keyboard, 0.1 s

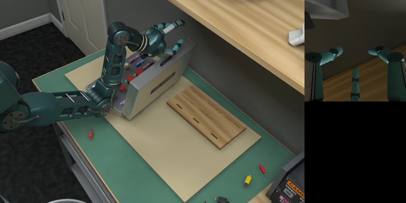R 99 677 949, 74 5 67, -34 -83 44, 68, tips 0 -42 153, 37 21 153, -37 21 153. Base. Camera 1900, 1 75 67, 100 -1 0

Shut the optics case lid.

> d2 f1 s10 k6 q4 l4 x1
